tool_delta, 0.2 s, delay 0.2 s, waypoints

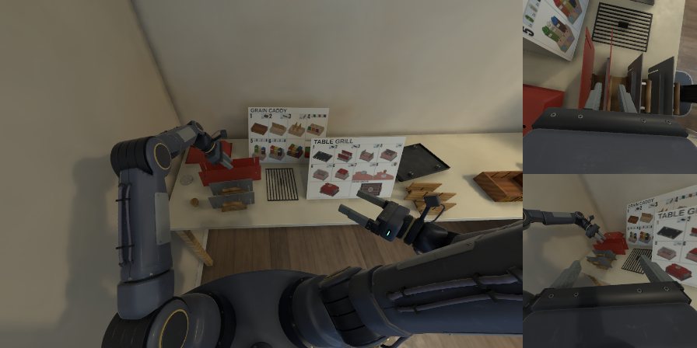R 262 457 272, -67 23 70, 73 32 60, 110. L -147 631 579, 51 86 8, 15 0 -99, 30. Base. Camera 789, 0 77 63, 100 0 0

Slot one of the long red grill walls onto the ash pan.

R500501500500500500500 L487500520500500499500
